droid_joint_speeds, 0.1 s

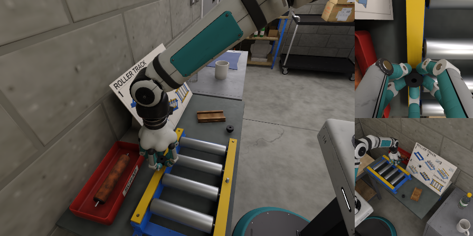R joints -13 32 97 0 52 -115, 608 123 83, 0 0 -100, -60 80 0, 24, tips 0 -20 146, 19 -7 146, 12 16 146, -11 16 146, -18 -6 146. Torso joints 730. Base. Camera 425 426 527, 29 -72 -63, -94 -34 -5

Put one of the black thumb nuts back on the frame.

[-0.01, 0.01, -0.01, -0.04, 0.01, 2.02, 0.94, 0.000, 0.000, 0.000, 0.000, 0.000, 0.000, 0.000, 0.000, 0.000, 0.000, 0.000, 0.000, 0.000, 0.000, 0.000, 0.000, 0.000, 0.000, 0.00]
